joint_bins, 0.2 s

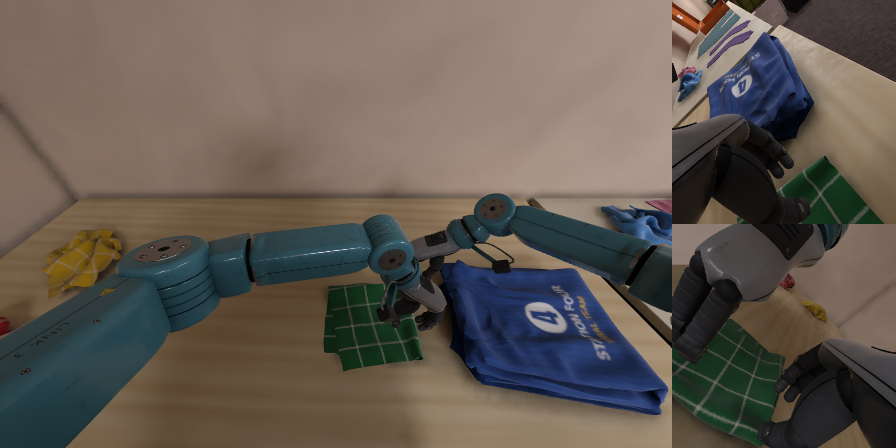R joints 81 44 -86 76 123 -56 -71, 537 -172 868, 1 15 -99, 7 99 15, 35, tips 15 22 124, 21 72 125, 4 72 126. L joints 81 -3 -87 78 75 -62 -7, 425 -146 869, -1 15 -99, -7 99 15, 35, tips 15 -22 124, 21 -72 125, 4 -72 125. Torso joints 277. Base. Head 0 40. Camera 165 0 1342, 77 0 -64, 0 -100 0

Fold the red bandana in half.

141 145 113 156 115 149 166 102 128 127 128 128 129 128 128 129 128 132 156 127 163 115 131 163 101 128 129 128 128 128 128 128 127 128 127 128 128 128 128 128
